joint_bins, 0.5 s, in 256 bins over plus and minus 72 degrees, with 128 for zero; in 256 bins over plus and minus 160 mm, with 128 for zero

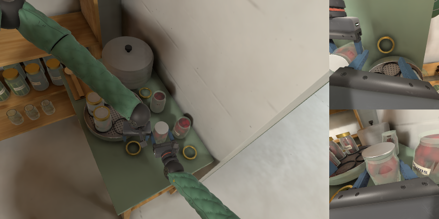R joints 73 35 -118 93 -81 -29 -23, 817 -9 881, 58 80 -17, 81 -59 0, 76. L joints 95 27 -122 106 84 -60 124, 695 43 939, 1 0 -100, -69 72 0, 85. Torso joints 831. Base. Camera 374 -191 1811, 51 22 -83, 61 -78 16

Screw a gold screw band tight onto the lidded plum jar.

127 128 128 127 127 128 129 153 123 127 126 125 123 132 130 203 132 128 128 128
